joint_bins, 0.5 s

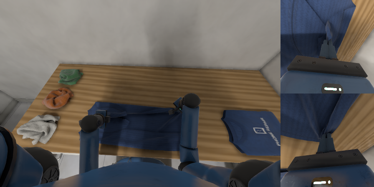R joints 2 1 124 1 -107 47, 470 -227 852, 30 0 -96, 72 65 23, 4. L joints 4 -22 143 2 -89 -94, 387 229 868, 52 0 -85, 85 -1 52, 4. Torso joints 615. Base. Head 3 54. Camera 103 4 1531, 58 3 -81, 5 -100 0

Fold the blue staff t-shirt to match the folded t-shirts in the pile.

129 118 128 129 137 109 0 130 107 120 129 157 125 7 128 128 128 128 128 128
